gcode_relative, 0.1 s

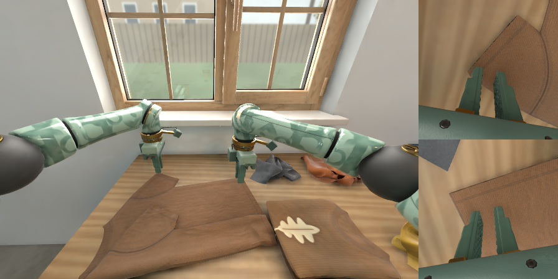R 661 -107 830, -1 0 -100, -99 -10 1, 16. L 715 192 831, 0 -1 -100, -100 -8 0, 16. Base. Head 0 26. Camera 279 0 1161, 90 0 -44, 0 -100 0

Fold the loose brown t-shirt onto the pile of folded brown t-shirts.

T1 G91 G1 X5.5 Y-0.4 Z-0.9 A0.0 B0.1 C1.5 S22.0
T2 G91 G1 X-0.5 Y1.1 Z-0.8 A0.0 B0.0 C1.5 S22.3
